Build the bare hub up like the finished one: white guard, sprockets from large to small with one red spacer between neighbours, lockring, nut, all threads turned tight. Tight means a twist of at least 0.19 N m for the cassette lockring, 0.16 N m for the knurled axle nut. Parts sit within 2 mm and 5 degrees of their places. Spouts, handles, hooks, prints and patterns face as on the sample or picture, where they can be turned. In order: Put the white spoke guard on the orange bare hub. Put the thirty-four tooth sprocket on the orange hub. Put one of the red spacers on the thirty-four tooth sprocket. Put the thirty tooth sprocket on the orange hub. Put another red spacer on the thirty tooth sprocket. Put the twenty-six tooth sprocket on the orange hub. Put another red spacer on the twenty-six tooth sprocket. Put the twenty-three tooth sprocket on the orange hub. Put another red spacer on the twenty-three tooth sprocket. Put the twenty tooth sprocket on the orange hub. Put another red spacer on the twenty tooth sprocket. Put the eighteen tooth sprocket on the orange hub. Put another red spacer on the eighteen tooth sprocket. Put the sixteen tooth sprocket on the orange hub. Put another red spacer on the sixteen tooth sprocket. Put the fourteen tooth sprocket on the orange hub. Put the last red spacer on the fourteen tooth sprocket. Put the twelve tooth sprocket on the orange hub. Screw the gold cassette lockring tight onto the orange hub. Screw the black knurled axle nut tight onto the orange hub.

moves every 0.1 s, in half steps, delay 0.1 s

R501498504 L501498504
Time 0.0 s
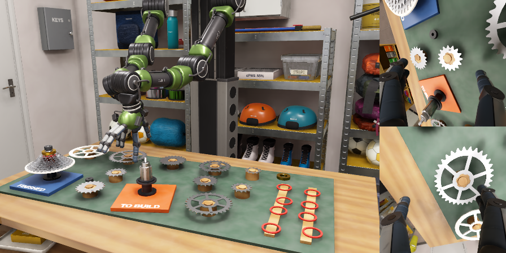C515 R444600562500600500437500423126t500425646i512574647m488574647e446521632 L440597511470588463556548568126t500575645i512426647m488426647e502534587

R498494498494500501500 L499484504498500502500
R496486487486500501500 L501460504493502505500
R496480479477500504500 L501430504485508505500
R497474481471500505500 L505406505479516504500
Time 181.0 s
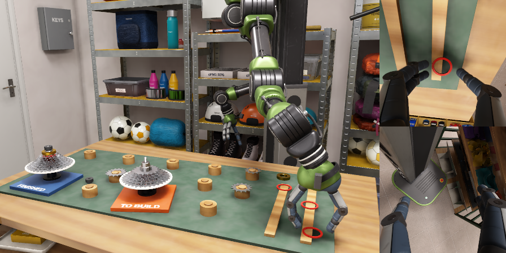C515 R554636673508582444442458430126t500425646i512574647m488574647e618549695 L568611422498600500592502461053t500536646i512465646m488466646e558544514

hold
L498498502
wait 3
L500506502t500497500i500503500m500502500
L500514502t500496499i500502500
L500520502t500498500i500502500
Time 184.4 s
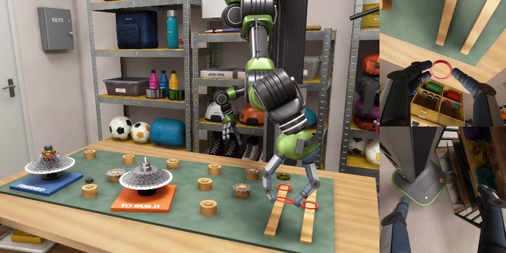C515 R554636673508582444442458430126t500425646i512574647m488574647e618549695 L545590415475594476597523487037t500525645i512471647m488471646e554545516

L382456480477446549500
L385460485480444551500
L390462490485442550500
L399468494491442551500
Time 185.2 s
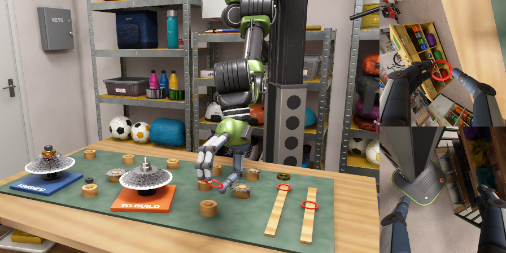C515 R554636673508582444442458430126t500425646i512574647m488574647e618549695 L508578411459566437557572540037t500526645i512472647m488471647e544547520

L430490526512440543500
L435496535517440542500
L438500539521440538500t500496499i500503499m500504499
L441502546524442537500t500495499
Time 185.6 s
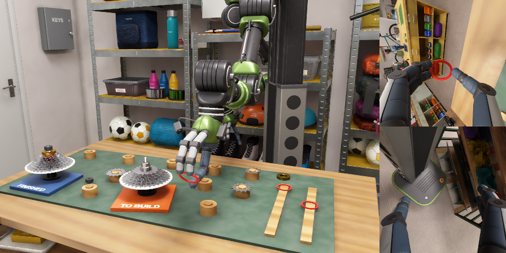C515 R554636673508582444442458430126t500425646i512574647m488574647e618549695 L496577416468563429519577561037t500526645i512472647m488471647e540548523

L444506553528442534500i500504499m500505499
L448510564533442532500
L448512572535442529500
L449514578538444525500
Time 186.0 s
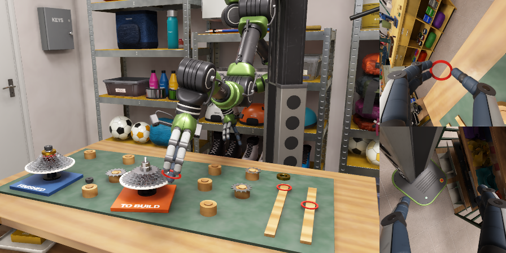C515 R554636673508582444442458430126t500425646i512574647m488574647e618549695 L486579426480571432480565574037t500525645i512472646m488472647e536550526

L450516584543446522500
L452516595545448518500
L453516601548448517500
L454514609550450513500
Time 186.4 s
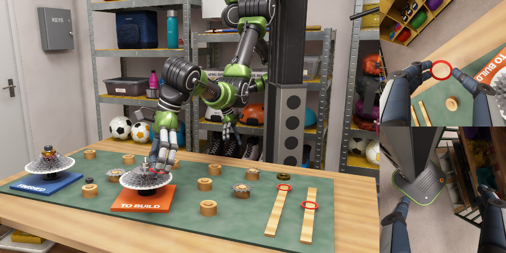C515 R553636673508582444442458430126t500425646i512574647m488574647e618549695 L477583442490585448448540576037t500525645i512472646m488472647e533551530

L454512616553452510500
L459506623554454506500
L461504625555456502500
L465502622553460498500
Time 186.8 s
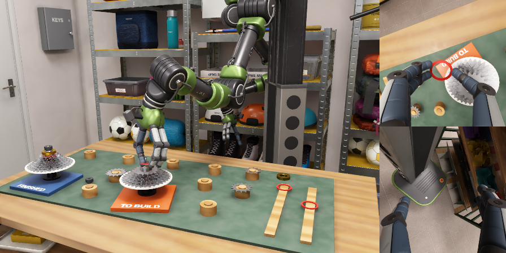C515 R553636673508582444442458430126t500425646i512574647m488574647e618549695 L469585463497597476426514566037t500525645i512472646m488472647e530552534

L469506612549466497500
L482520578535478496500
L492532541t500496499i500502500m500503500
L500526512506496499500
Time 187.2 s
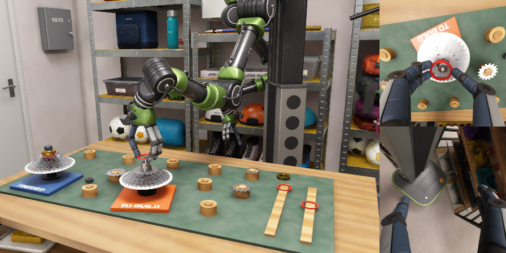C515 R553636673508582444442458430126t500425646i512574647m488574647e618549695 L465588479501600499417502556037t500525645i512472646m488472647e528554536

hold
L502502500m500504499
hold
hold
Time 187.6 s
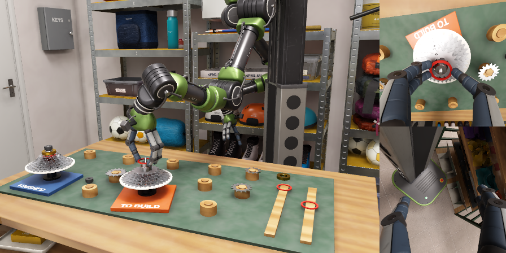C515 R553636673508582444442458430126t500425646i512574647m488574647e618549695 L465590479501600500416501555037t500525645i512472647m488471647e529554537

hold
hold
hold
L504496503
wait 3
L502504502
L502510502
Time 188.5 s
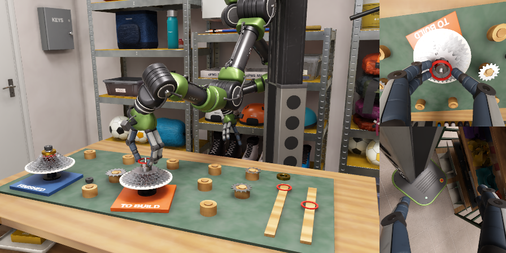C515 R553636673508582444442458430126t500425646i512574647m488574647e618549695 L465590479501600499416501555037t500525645i512472647m488471647e529554537

L502512502
L502510502
L502508502
L502508502
